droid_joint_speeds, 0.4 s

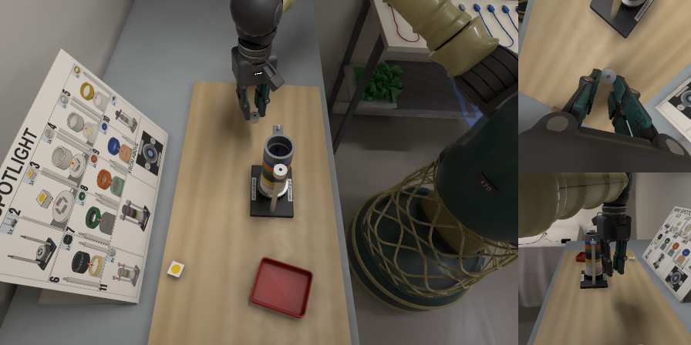R joints 133 59 60 105 -68 -92 -43, 683 -364 135, 0 0 -100, 99 -10 0, 24. Torso joints 414. Camera 895 86 655, -25 -46 -85, -91 41 5

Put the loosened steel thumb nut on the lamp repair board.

[-0.12, 0.07, -0.16, 0.12, -0.15, 0.24, 0.71, 0.87, 0.002]
